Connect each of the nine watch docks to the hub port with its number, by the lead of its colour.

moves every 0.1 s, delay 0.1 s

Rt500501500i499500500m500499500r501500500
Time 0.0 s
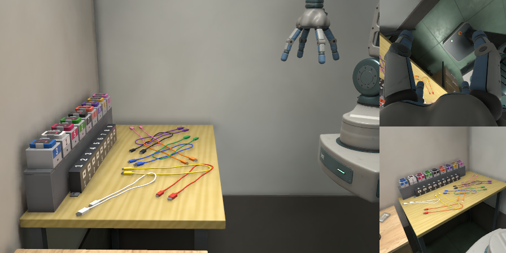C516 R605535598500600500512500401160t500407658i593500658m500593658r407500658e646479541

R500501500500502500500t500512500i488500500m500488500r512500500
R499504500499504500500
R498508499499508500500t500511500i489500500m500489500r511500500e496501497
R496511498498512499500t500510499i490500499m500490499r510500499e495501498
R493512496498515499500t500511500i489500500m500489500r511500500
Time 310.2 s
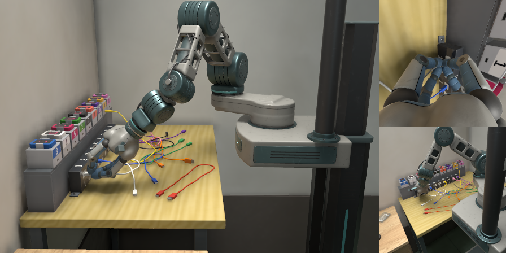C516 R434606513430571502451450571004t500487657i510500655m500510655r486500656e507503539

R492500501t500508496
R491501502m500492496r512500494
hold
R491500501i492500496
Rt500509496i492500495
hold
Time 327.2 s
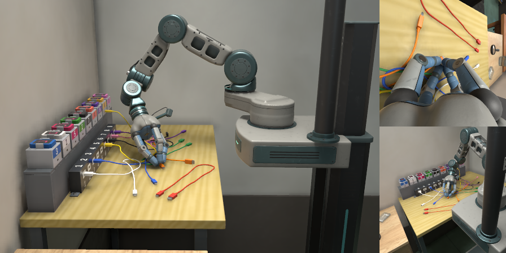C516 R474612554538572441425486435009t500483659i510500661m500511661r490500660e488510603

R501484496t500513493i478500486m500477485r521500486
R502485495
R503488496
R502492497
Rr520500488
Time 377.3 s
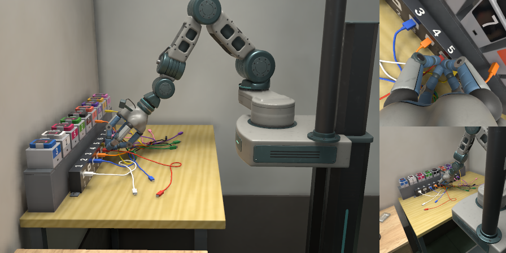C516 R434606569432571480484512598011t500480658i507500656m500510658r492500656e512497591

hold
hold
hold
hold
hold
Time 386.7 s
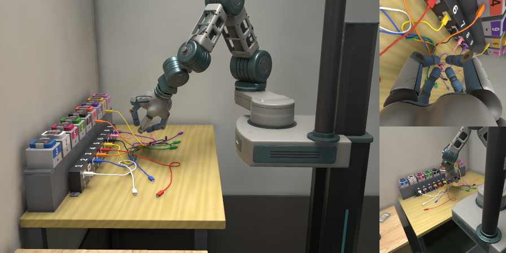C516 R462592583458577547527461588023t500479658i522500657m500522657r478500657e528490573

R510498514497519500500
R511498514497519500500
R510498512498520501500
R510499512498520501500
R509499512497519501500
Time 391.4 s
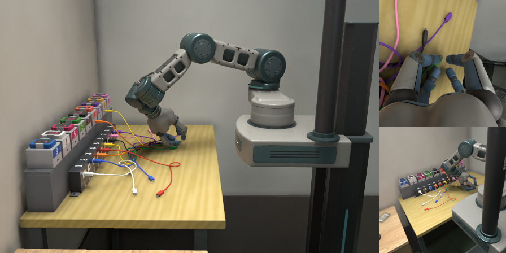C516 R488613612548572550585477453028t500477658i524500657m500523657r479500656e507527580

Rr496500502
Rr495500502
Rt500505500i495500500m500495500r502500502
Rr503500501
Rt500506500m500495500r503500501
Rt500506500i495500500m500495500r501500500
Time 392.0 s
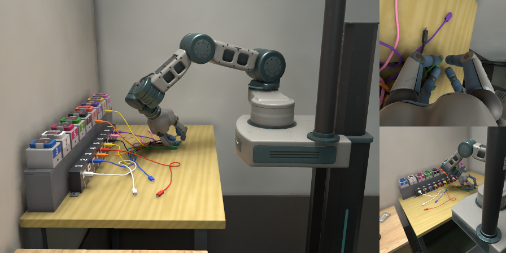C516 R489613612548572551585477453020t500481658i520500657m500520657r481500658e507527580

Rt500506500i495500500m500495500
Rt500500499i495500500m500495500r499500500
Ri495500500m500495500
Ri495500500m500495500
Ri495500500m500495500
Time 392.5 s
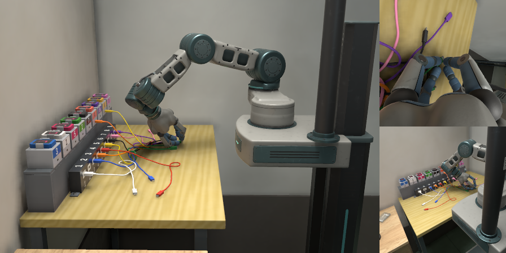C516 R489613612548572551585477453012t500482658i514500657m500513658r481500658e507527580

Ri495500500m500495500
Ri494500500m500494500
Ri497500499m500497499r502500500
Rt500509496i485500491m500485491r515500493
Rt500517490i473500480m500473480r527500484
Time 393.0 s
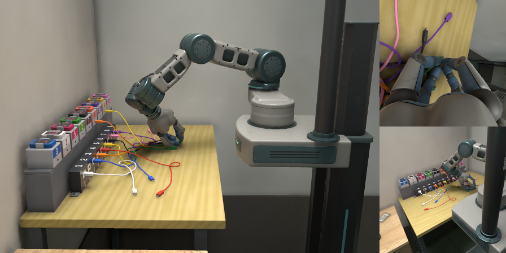C516 R489613612548572551585477453009t500482657i511500659m500511659r481500658e507527580

Rt500520488i470500477m500470477r528500482
R500501500i471500478m500470478
hold
Rt500517490
hold
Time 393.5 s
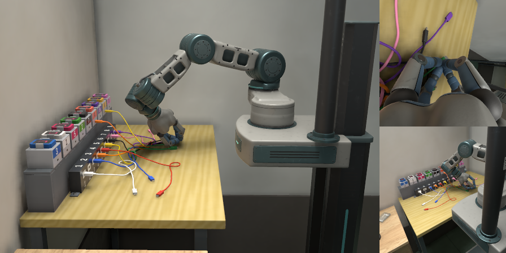C516 R489613612548572551585477453004t500485656i508500657m500509657r489500654e507527580

R500501500
hold
hold
hold
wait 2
R500498500
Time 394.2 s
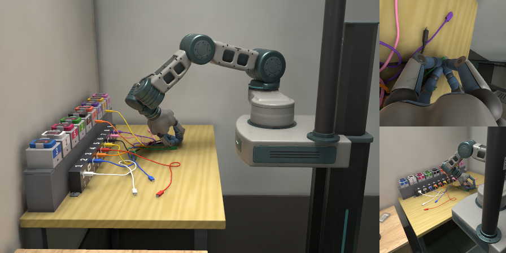C516 R489614612548572551585477453004t500485656i509500657m500509657r489500654e507527580

R500496500
R500495500t500517490i471500478m500470478r522500485
R501494501i475500481m500470478
R501490501t500518489i474500480m500470477r523500484
R502486502
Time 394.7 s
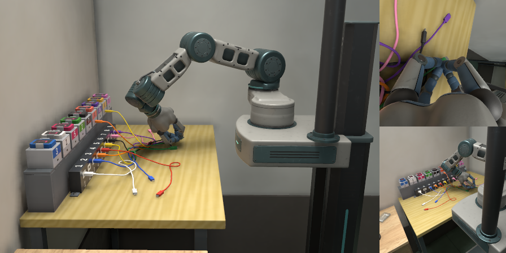C516 R489610612548572551585477453004t500486655i505500655m500509658r490500654e507525580

R503484503m500469476
R504485504
R504489503
R503493502
R502496502
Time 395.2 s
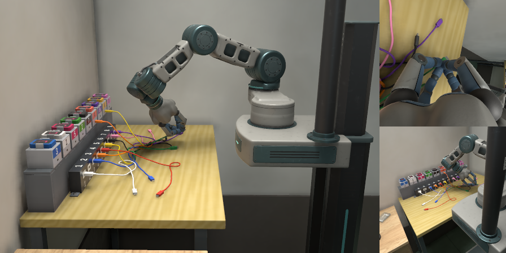C516 R490604614547572551585477453006t500486655i505500655m500510658r490500653e509519581

R500498501
hold
hold
hold
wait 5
Rm500467475r523500484
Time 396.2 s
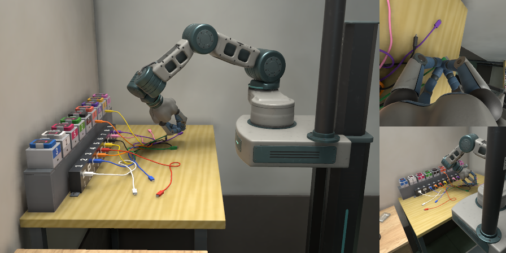C516 R490603614548572551585477453006t500486655i505500655m500510658r490500653e509519581

Ri473500479m500466474r524500483
Rt500519488i472500478
R500501500m500465473r525500482
R500504500
R499509499
R499514499
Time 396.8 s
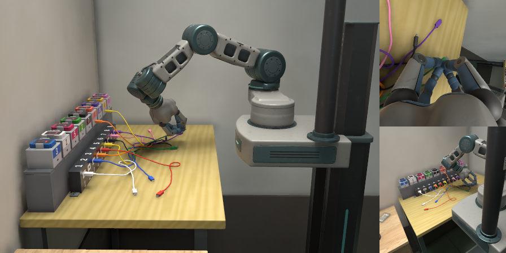C516 R490605614548572551585477453006t500486655i505500655m500510658r490500653e509521581

R499517499
R500515499
R500512499
R500508499
R499504500t500518489i474500480m500467475r523500484
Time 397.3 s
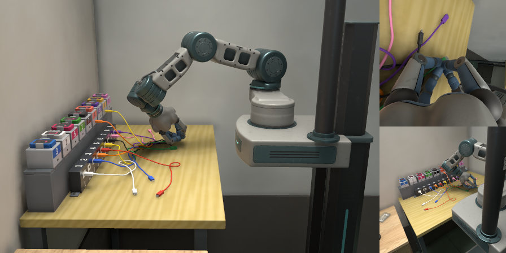C516 R490612613548572551585477453006t500486655i505500655m500510658r490500653e508526581

R500502500t500509495i487500490m500481486r512500493
Rt500497500i507500499m500502496r495500501
R500500500t500491502i518500502m500512499r487500504
Rt500490502i517500503m500512500r485500504
Rr489500503
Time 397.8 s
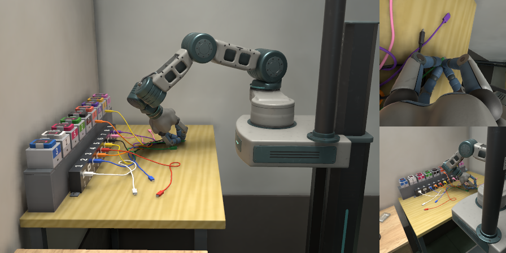C516 R490613613548572551585477453021t500479657i518500656m500519657r481500656e508526581

Rt500498501r495500502
hold
R500498500r497500501
R500494499499499501500r497500501
R499489498498500503500
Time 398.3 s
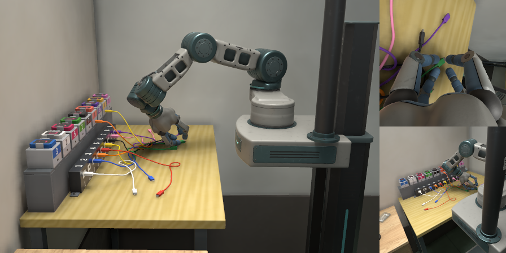C516 R490612613547572551585477453028t500477658i523500657m500524657r476500658e509525581

R496483495496500505500r501500500
R492480493494500506500r501500500
R490479490492500507500e517487504
R490482489491500508500e518492504
R491486491492500507500
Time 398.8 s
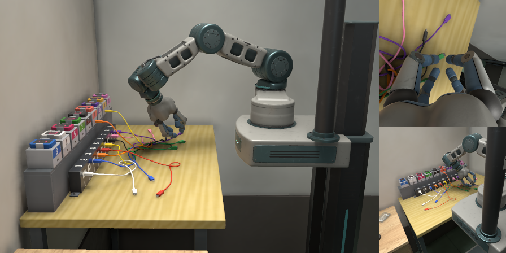C516 R486602609538583541588482456028t500477658i523500657m500524657r476500658e517518583

R494491494494500505500
R496495496496500504500
hold
hold
hold
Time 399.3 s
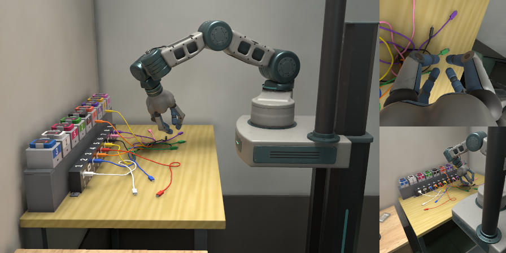C516 R484600607533587536589484457028t500477658i523500657m500524657r476500658e521517584

hold
hold
hold
R501500501
hold
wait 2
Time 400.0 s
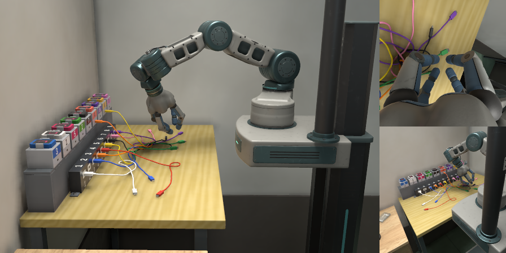C516 R484600607533587536589484457028t500477658i523500657m500524657r476500658e521517584

R503502502501501499500
R507505505503503497500
R511511508506505494500
R512515509508507491500
R511516508509507490500
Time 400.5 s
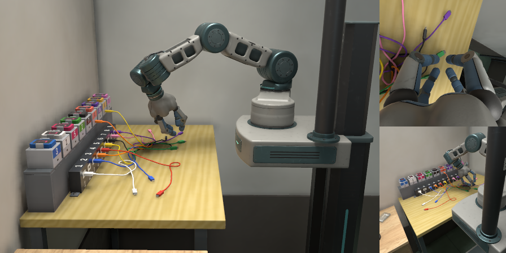C516 R488604610542581540584481450028t500477658i523500657m500524657r476500658e516520584

R509515506508506491500
R508515504506505493500
R506514503504503496500
R503512502502501498500
R502510501
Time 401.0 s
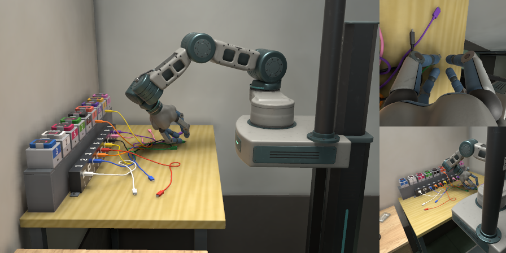C516 R492611613554572544578478441028t500477658i523500657m500524657r476500658e507527582

R501507500
R501504500
hold
Rr497500501
Rr496500501
Rr495500502
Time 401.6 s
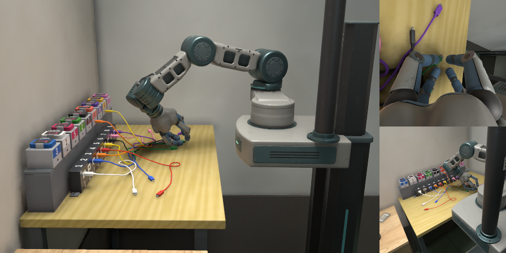C516 R493613613553572544578478442028t500477658i523500657m500524657r479500656e508529582

Rt500506500i495500500m500495500r501500502
Rr502500501
Rt500506500m500495500r503500501
R500501501t500506500i495500500m500495500r504500500
Rt500506500i495500500m500495500r499500500
Rt500501499m500495500r499500500
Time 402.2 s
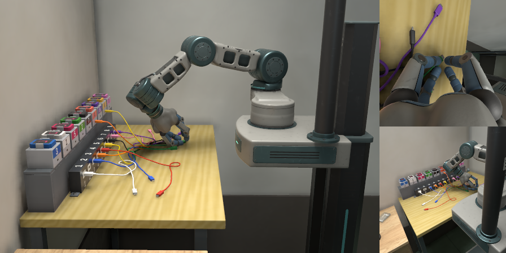C516 R492613613553572544578478442015t500483658i518500657m500518658r482500658e508529582

Ri495500500m500495500
Rt500499499i495500500m500495500
Ri495500500m500495500
Ri495500500m500495500
Ri494500500m500494500
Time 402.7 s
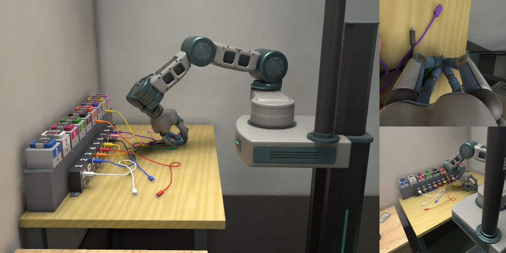C516 R493613613554572544578478441009t500483658i512500658m500512658r482500657e508529582

Rt500501500i497500499m500497499
Rt500510495i486500491m500485491r513500494
Rt500518490i473500481m500473481r525500486
Rt500523485i466500473m500465472r533500478
Rt500516490i474500481m500473480r520500487
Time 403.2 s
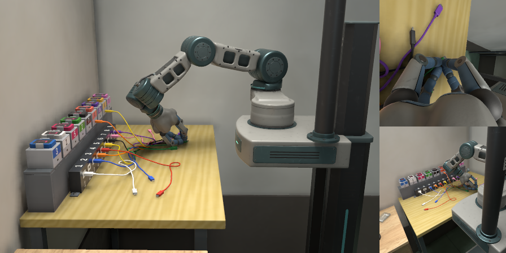C516 R493613613554572544578478442003t500486656i509500657m500509658r489500654e508529582

Rt500510495i479500487m500478486r512500493
R500501500t500511494i476500484m500475483r515500490
Rt500494503i497500501m500499500r492500504
Ri496500501
Ri495500500
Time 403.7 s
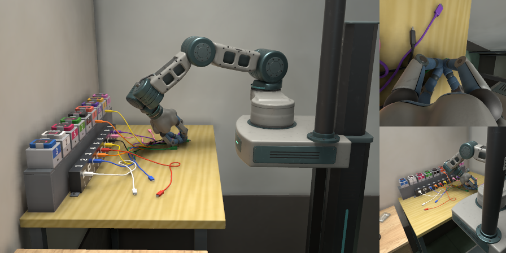C516 R493614613554572544578478442004t500487656i510500658m500511658r489500654e508529582

Ri492500498m500498499
Rt500508496i484500490m500484491r511500495
Rt500517491i472500480m500471481r523500486
Rt500522486i463500470m500462471r532500478
R500498500t500519488m500463472r526500481
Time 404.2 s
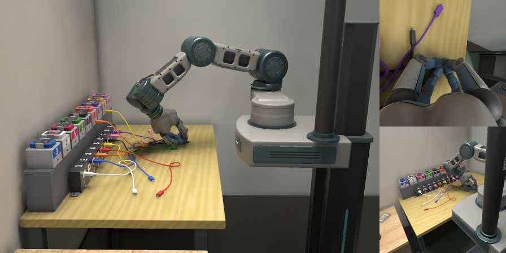C516 R493614613554572544578478442003t500489655i507500658m500510658r491500654e508529582

R500496500t500499503i498500499m500495499r497500504
R500495500i499500499m500496499
R500495500i499500499m500496499
R501491501t500504500r501500502
R503486501t500506499r503500500
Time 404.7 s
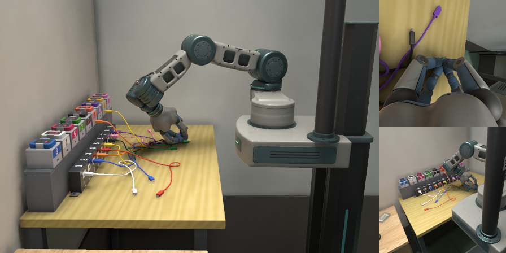C516 R492612613553572544578478442006t500487658i510500659m500512660r488500657e508528582

R503489501t500506499r504500500
Rt500506499r505500500
Rt500505497i492500496m500490495r506500497
R500499500
R499496500499502502500t500500497i497500497m500496496r501500497
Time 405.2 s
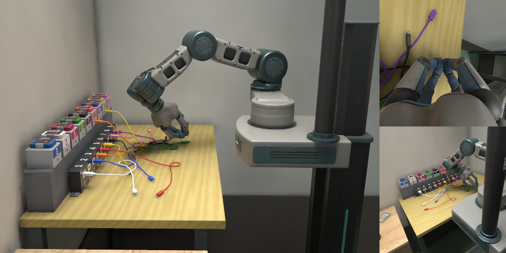C516 R493608613554572544578478442004t500488659i510500659m500512660r490500659e509525583

R498492499498504503500t500493499i508500498m500506498r492500499
R496486497496507505500t500488499i514500498m500513498r487500499
R492483495495509508500t500489500i514500499m500512499r488500500
R490483494494511509500t500493500
R490485494494511509500
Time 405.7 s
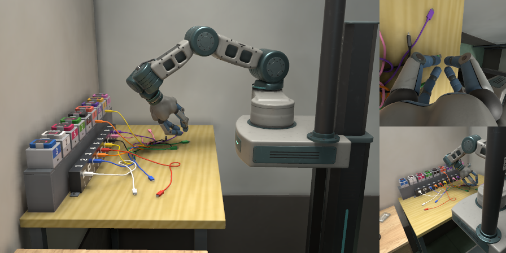C516 R491602611551580533573481434026t500477657i522500657m500522658r478500657e512520587

R491491495495509508500i501500500m500501500
R494497497496507506500
R496502498498505504500
R498503499499503503500t500501500i499500500m500499500
R499502500
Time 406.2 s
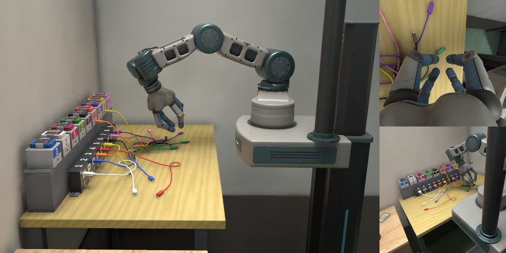C516 R487599609545587521565484426030t500476657i524500657m500524658r476500657e516520589

hold
hold
hold
R504502501500500498500
R508506503501500496500
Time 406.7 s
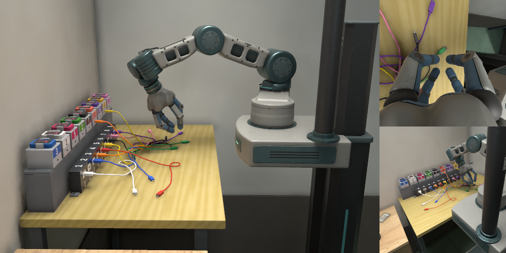C516 R487600609544587521565484426028t500477657i524500657m500524658r476500657e516521590

R511511505503499492500
R513515506505498489500
R512516505506498488500
R510516503506498489500
R507515502504499492500
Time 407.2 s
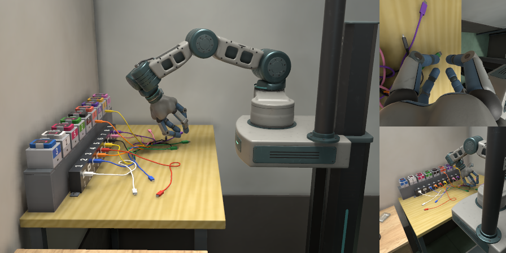C516 R493606612558577528564479426028t500477657i523500657m500524658r476500657e507525588

R505514501502499495500
R503512501501500498500
R502509500
R501506500
R500504501
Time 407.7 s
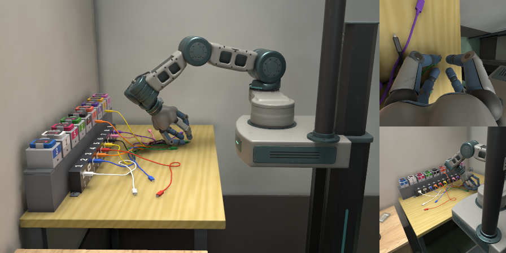C516 R496612613562572531563477426028t500477657i523500657m500524658r477500657e505530587

hold
Rr498500501
Rr497500502
Rr496500502
Rt500505500i496500500m500495500r501500502
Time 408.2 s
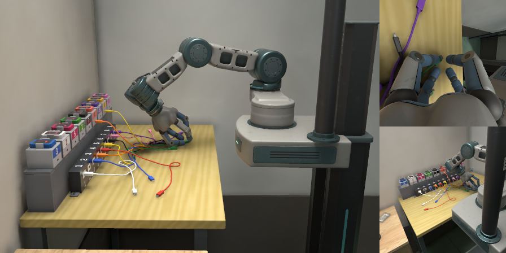C516 R495613613562572531563477426028t500477657i523500657m500524658r479500656e505530587

Rr502500501
Rt500505500i496500500m500495500r503500501
Rt500505500i496500500m500494500r504500500
Rt500500499i496500500m500495500r499500500
Rt500499500i496500500m500494500
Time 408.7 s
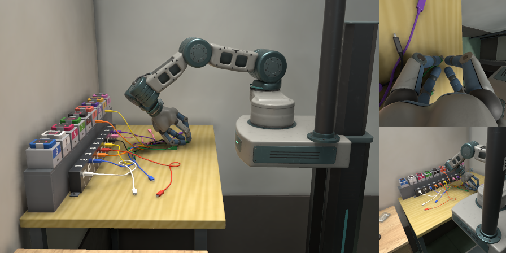C516 R495613613562572531563478426016t500482658i519500657m500517658r482500658e505531587

Ri496500501m500494500
Ri495500500m500494500
Ri495500500m500494500
Ri494500500m500494500
Ri494500500
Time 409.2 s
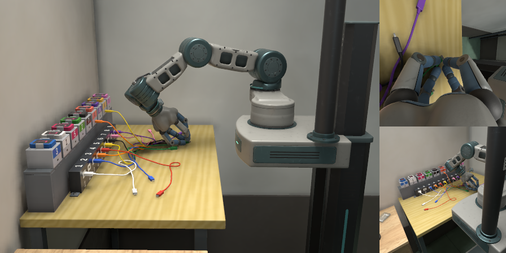C516 R496613613562572531563477426010t500481658i513500658m500510658r481500657e505531587

Ri493500499m500496499
Rt500504498i492500495m500492495r504500498
Rt500510496i483500490m500482490r514500494
Rt500512494i481500488m500480488r516500492
R500501500
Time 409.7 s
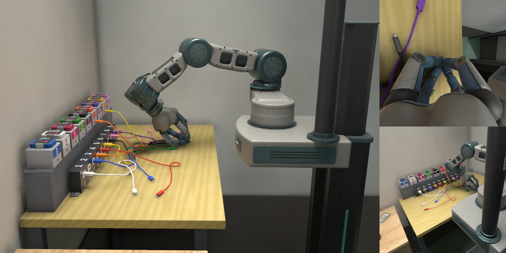C516 R496613613562572531563477426006t500482657i511500658m500508658r484500656e505531587

hold
hold
hold
R500501500
hold
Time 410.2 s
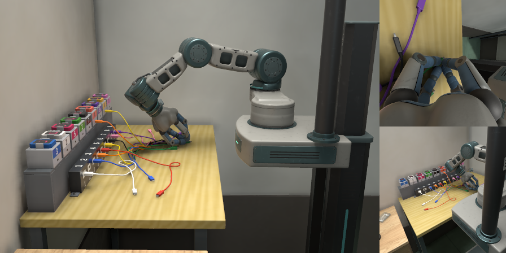C516 R496613613562572531563478426006t500482657i511500658m500507658r485500655e505531587

Rt500512494i480500488m500480487r514500492
Rt500514492i477500485m500477484r517500490
Rt500516492i474500483m500473482r521500488
Rt500519490i471500480m500471479r524500486
R500499500t500521488i468500477m500468476r527500483
R500497500t500523486i465500473m500466473r529500480
